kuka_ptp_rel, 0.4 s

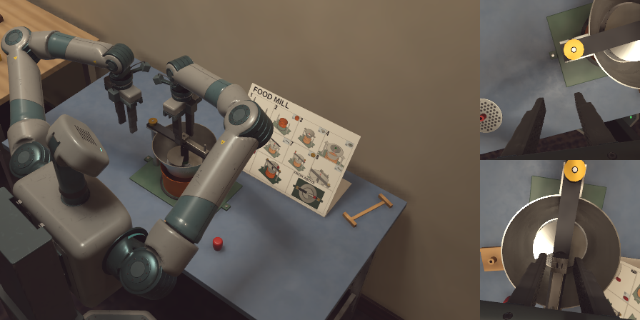R joints 119 -2 -103 87 121 -79 -15, 516 137 226, -1 -2 -100, 99 13 -1, 43. L joints 117 62 -94 132 -68 96 -110, 421 302 227, 0 0 -100, 0 -100 0, 47. Torso joints 621. Base. Camera -331 -862 1498, 51 46 -73, 70 -72 4

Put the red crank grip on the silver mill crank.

R: PTP_REL {A1 0.71, A2 0.18, A3 0.77, A4 -0.64, A5 0.68, A6 -1.16, A7 -0.44}
